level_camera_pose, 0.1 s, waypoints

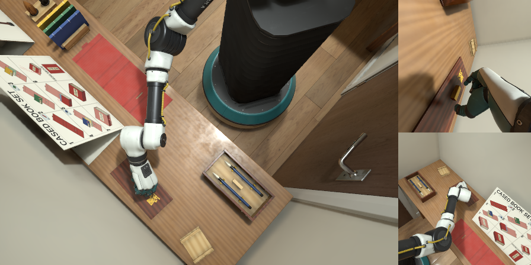R -208 1046 -26, -45 79 -42, 68 0 -73, 36, tips 15 12 124, 15 82 125, 6 44 74, -10 40 66, -21 39 59. Base. Camera 1084, 0 99 16, 100 0 0
R448762243455579458568500427036t500500500i500500500m500500500r500500500l500500500 B500500500

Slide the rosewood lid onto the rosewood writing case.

R448765243455579458568499427030t500504500i500496500m500500499r500500499
